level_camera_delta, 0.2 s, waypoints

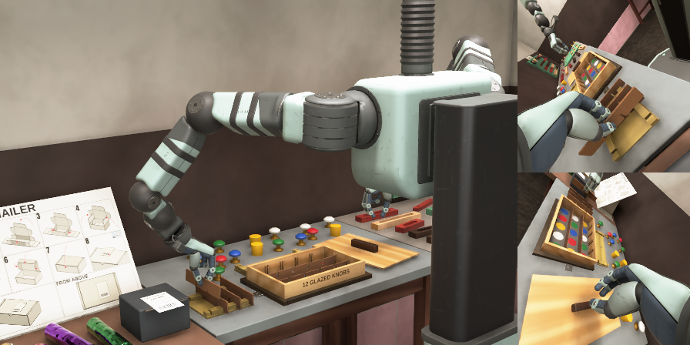R 314 542 1819, 1 100 -1, -100 1 6, 13, tips 13 26 104, 20 52 105, 5 52 105, -8 34 55. L -147 601 1505, -1 100 0, -82 -1 -57, 0, tips 13 -33 104, 20 -45 105, 6 -45 105, -8 -34 53. Base. Camera 1451, -1 22 97, 100 3 0

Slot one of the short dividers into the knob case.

R500499501500500500501t500500500i500500500m500501500r500500500 L540480520500500500500t501494498i499503499m500504498r500500498 B500500500
